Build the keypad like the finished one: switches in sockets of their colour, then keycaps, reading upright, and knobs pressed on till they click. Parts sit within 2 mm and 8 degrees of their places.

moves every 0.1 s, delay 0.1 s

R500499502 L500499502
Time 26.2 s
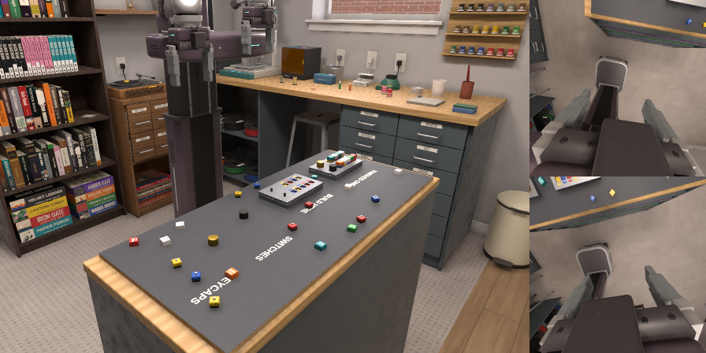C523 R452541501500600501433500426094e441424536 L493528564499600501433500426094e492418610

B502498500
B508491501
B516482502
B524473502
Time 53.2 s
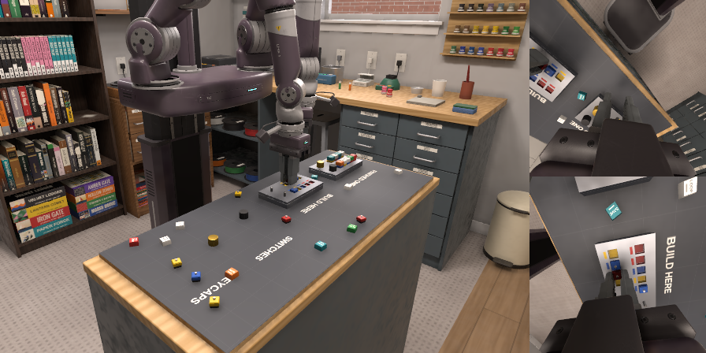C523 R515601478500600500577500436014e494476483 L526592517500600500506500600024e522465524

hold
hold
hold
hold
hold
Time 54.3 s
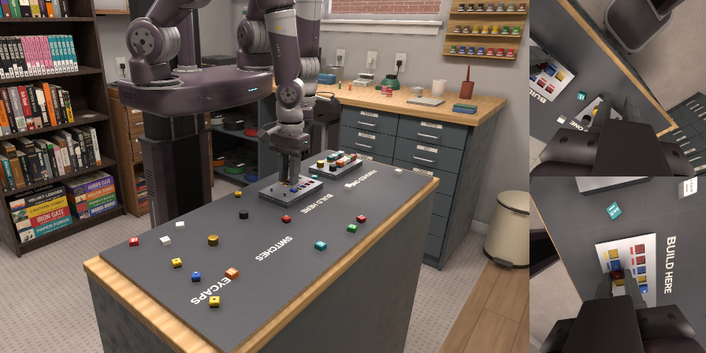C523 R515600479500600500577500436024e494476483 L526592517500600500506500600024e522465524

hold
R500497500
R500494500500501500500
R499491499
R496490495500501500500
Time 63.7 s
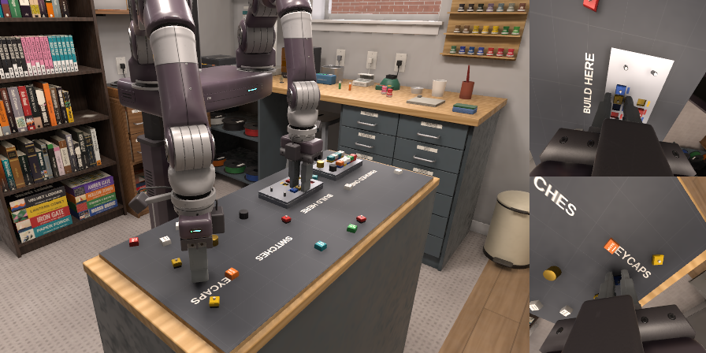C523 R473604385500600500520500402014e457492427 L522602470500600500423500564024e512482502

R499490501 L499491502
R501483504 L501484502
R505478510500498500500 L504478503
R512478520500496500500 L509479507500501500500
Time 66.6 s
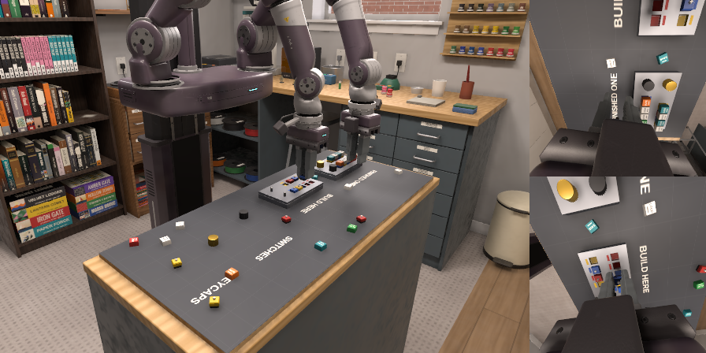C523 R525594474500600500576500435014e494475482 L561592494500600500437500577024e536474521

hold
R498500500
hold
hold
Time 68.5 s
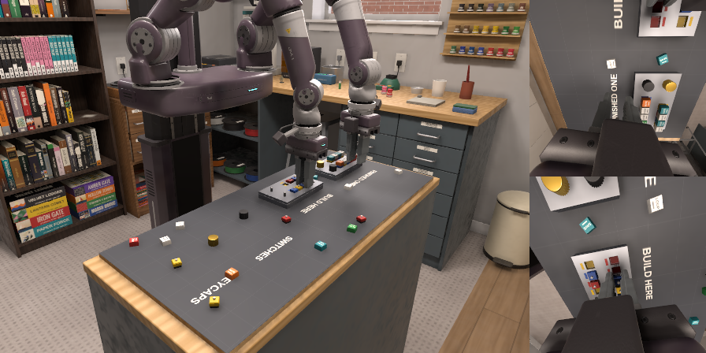C523 R525601474500600500576500435014e496480481 L561592494500600500437500577024e536474521

R499499500
hold
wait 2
R499499500500500500510
hold
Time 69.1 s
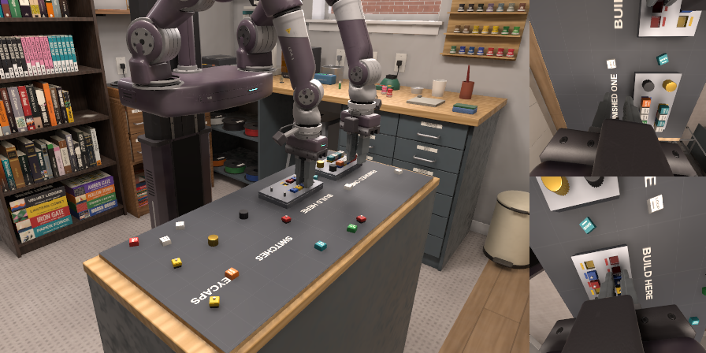C523 R525601474500600500576500435014e496480481 L561592494500600500437500577024e536474521

hold
hold
hold
R499497501 L498499498
R499495501 L498499494
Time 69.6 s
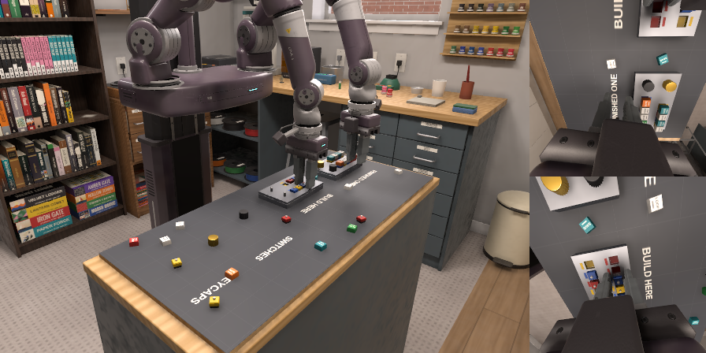C523 R525600474500600500576500435024e496479481 L561592494500600500437500577024e536474521

R499492500 L497499488499501500500
R498490499 L497499482
R497490495500504500500 L496499476499501499500
R494493488500508500500 L495499472499502499500
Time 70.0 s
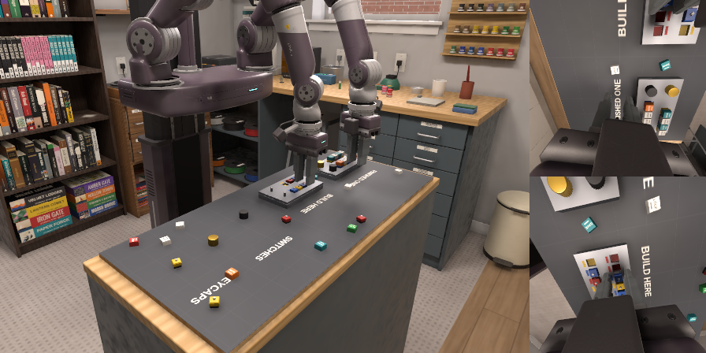C523 R524597473500600500576500435024e494477481 L560592488500600499437501578024e534476517

R488496475500517500500 L495499469498502499500
R482498462500526500500 L495499469498502499500
R476499449500534500500 L495499469498502499500
R472499441499539500500 L495499470498501499500
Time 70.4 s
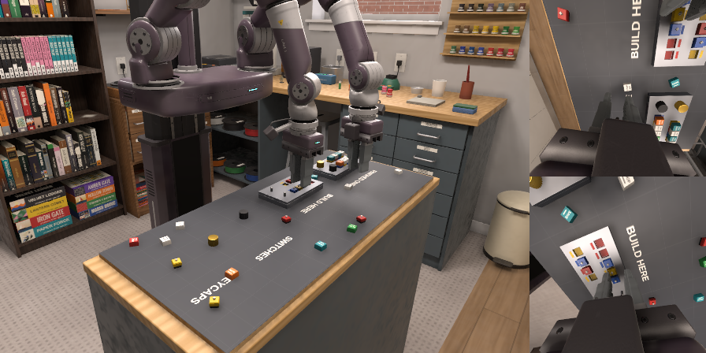C523 R519596461500600501554501416024e490476470 L559592475501600497440503580024e532480512

R471499437499542500500 L495499470498501499500
R471500436499543500500 L495499470498502499500
R470500435500544500500 L496499470498502499500
R470499435499544500500 L496499469498502499500
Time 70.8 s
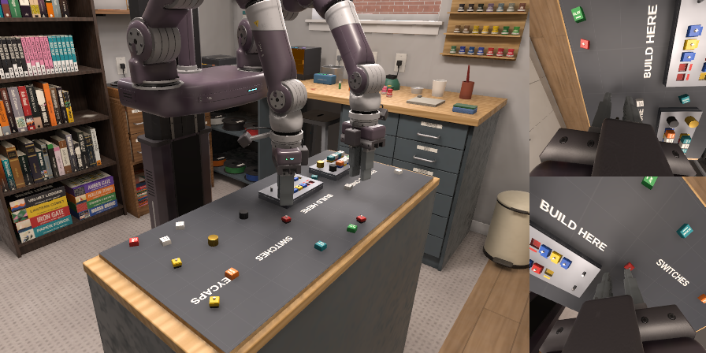C523 R508596435500600501497501400024e481477454 L557592462503600495442505581024e529486507

R470499435499544501500 L496499470498502499500
R470499436499544501500 L496499470497501499500
R470499435499544500500 L496500471497501499500
R471499436499543500500 L496503473498502499500
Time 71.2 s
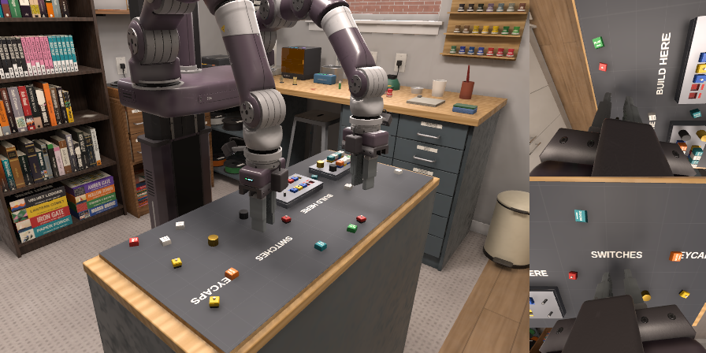C523 R496596408500600501439501421024e471483439 L556592449504600493443508582024e527493502

R472499437499543500500 L497507477
R473499440499541500500 L498511481
R477500450499535500500 L498512488498501500500
R480501459499529501500 L499510493
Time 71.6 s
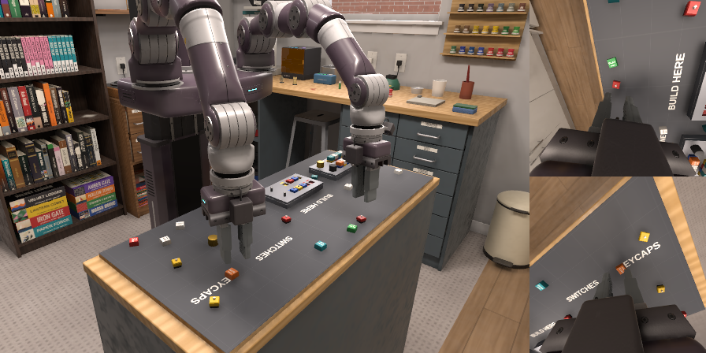C523 R486596383501600501405501469024e462493428 L555596439504600492445509583024e526504498

R486500472499520501500 L500505498
R492500483499512500500
R497500492499506500500
hold
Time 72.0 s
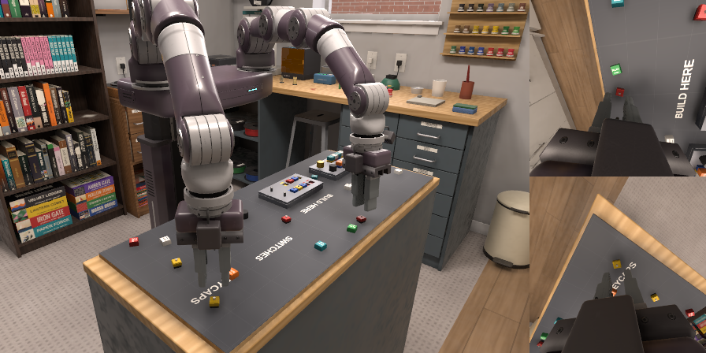C523 R481597372500600501400500494024e459500425 L554598437504599490446510583024e526506498

hold
hold
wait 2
R501498502
hold
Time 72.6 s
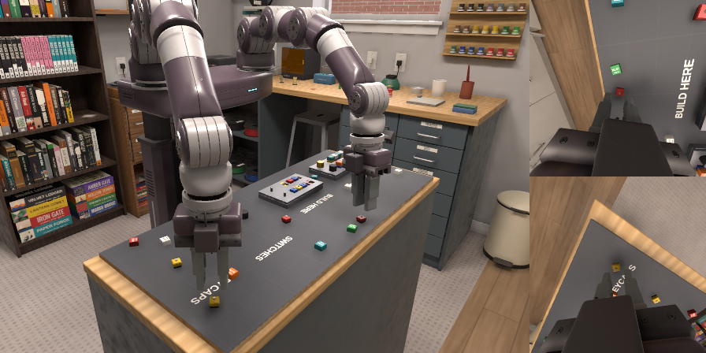C523 R481597371500600500400500495024e459500425 L555598438504599490446510583024e526506498

hold
L500498502
hold
L500499502
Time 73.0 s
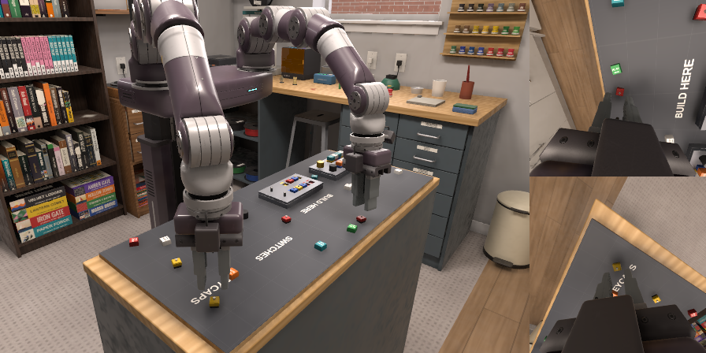C523 R481597371500600500400500495024e459500425 L555598438504599490446511583024e526506498

hold
hold
hold
L499504502500499500500
L499510502501499500500
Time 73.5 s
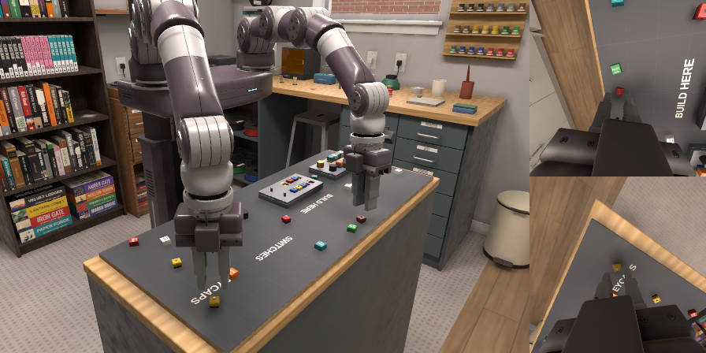C523 R481597371500600500400500495024e459500425 L555599438504599490445510583024e526506498

L500514502
L500514502
L500511502
L500507501
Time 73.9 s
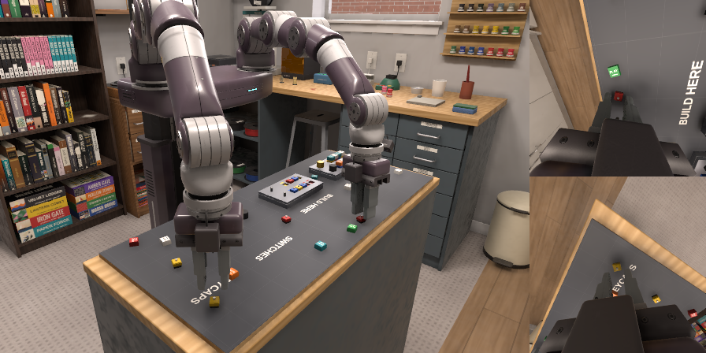C523 R481597371500600500400500495024e459500425 L555605438504600491445509583024e526512498

hold
hold
hold
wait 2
L499499502500500500476
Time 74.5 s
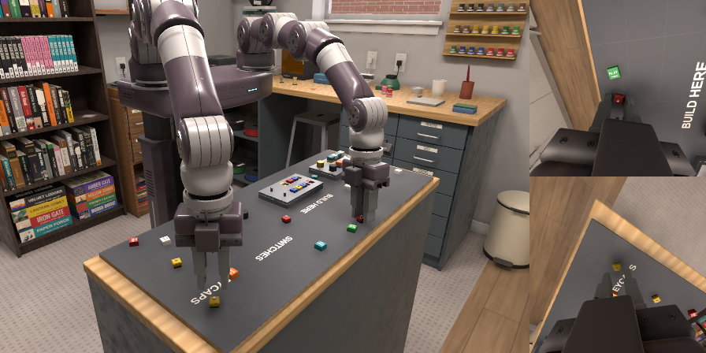C523 R481597371500600500400500495024e459500425 L555606438504600491445510583024e526513498

hold
hold
hold
L500496502
L500491502
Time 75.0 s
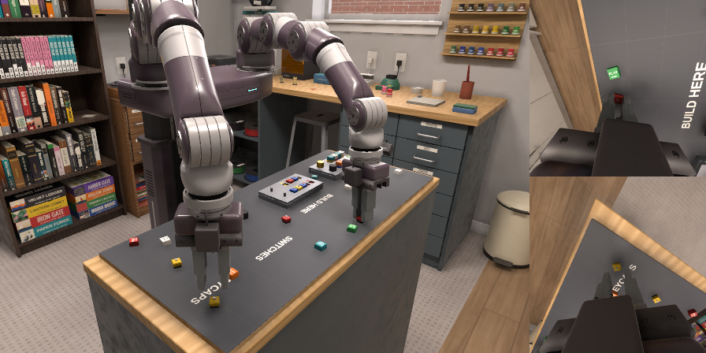C523 R481597371500600500400500495024e459500425 L554606438504600491445509583014e526513498

L498484505500499500500
L494479510500498500500
L488479519500496501500
L480484530502494502500
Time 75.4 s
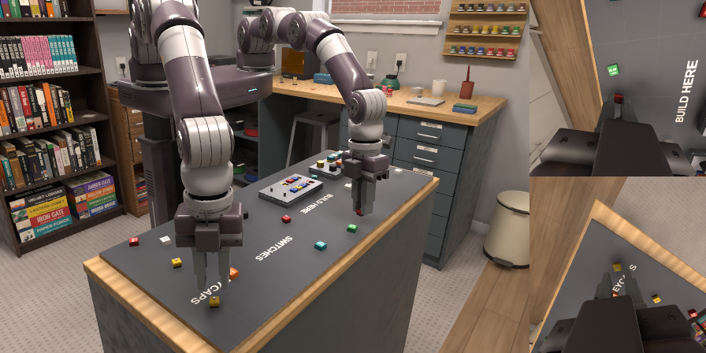C523 R481597371500600500400500495024e459500425 L553599440505599491443510582014e525501499

L473490541503492503500
L468495549503491503500
L466498553503490503500
L465500553503489503500
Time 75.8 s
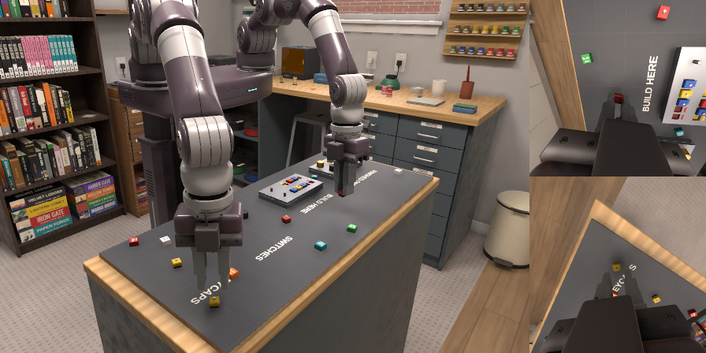C523 R481597371500600500400500495024e459501425 L542596456503600494434506575014e520484504

L469500547504490503500
L475500539503492503500
L481500529502494502500
R500499502 L487500519502496501500
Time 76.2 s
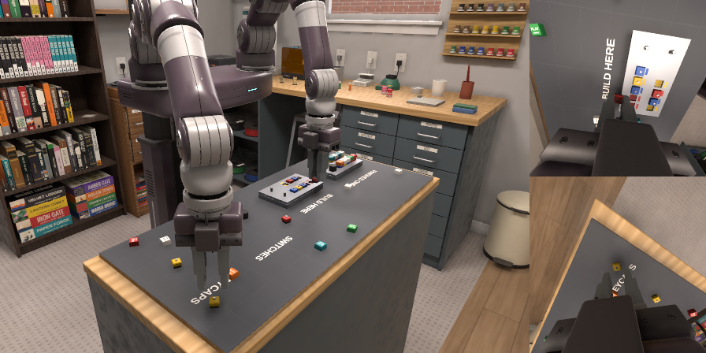C523 R481597371500600500400500495024e459501425 L530595474500600497424502565014e517476508

L493500511
hold
hold
hold
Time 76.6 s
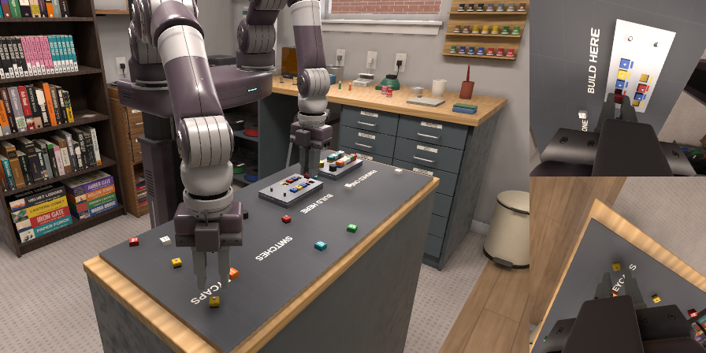C523 R481597371500600500400500495024e459500425 L528596478500600499423500564014e516475508

L500499502
hold
hold
L500499501
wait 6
R500504500500498500500 L500501501
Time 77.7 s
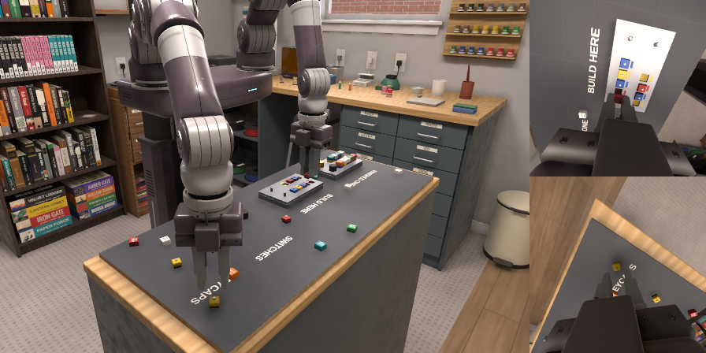C523 R481597371500600500400500495024e459500425 L528596478500600499423500564014e516475508

R500509499500496500500 L500504501
R500513500 L500508501
R500513501 L499510501
R499511501 L499509502
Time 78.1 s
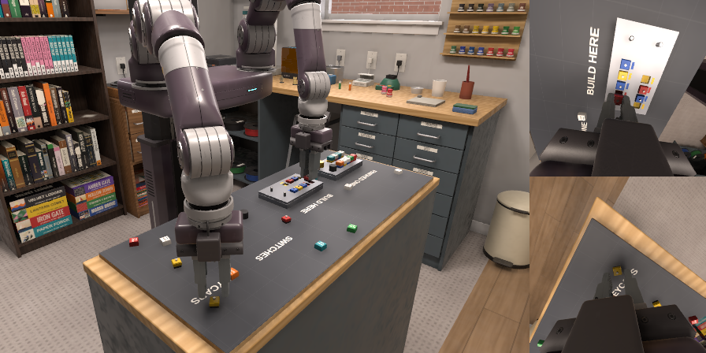C523 R481602371500600500400500491024e460506424 L528599477500600499423500564014e516478507

R499507501 L500507502
L500505501
L500504501
hold
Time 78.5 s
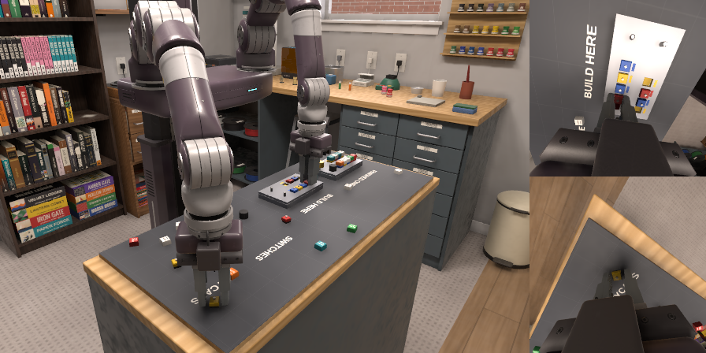C523 R481604371500600500400500491024e459507424 L528601478500600499423500564014e517480506

hold
hold
R500499502500500500476 L500501502500500501510
hold
L500501502500500500500
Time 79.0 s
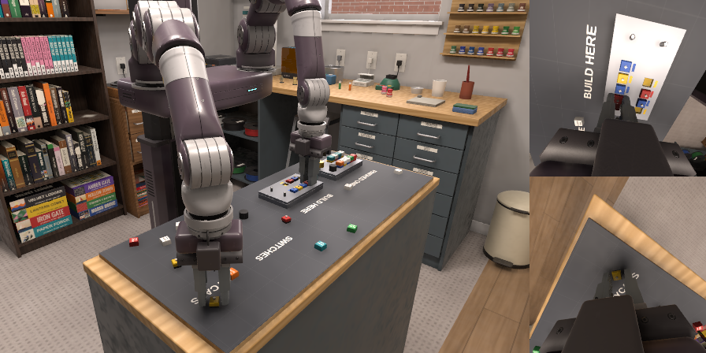C523 R481605371500600500400500491014e460507424 L528602478499600499423500564024e517480506

R500498501 L500499501
R500495501 L500496501
R500490501 L500491501
R501483505499497500500 L501484502
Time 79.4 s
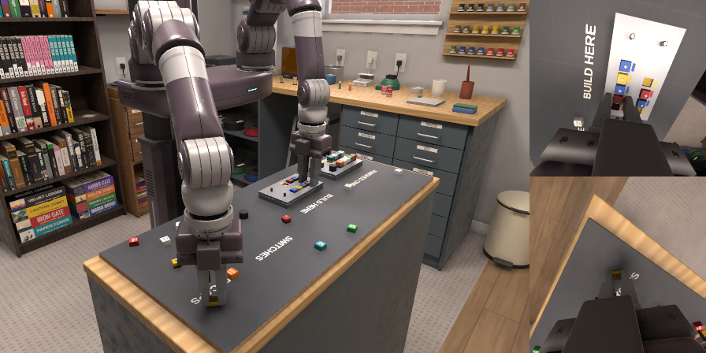C523 R481604371500600500400500491014e459506424 L528601478499600499423500564024e517479507

R503478512500493500500 L503478502500501500500
R507477524500486500500 L508478503500502500500
R511483538500478500500 L514484504500503500500
R515490550500469500500 L519491506500504500500
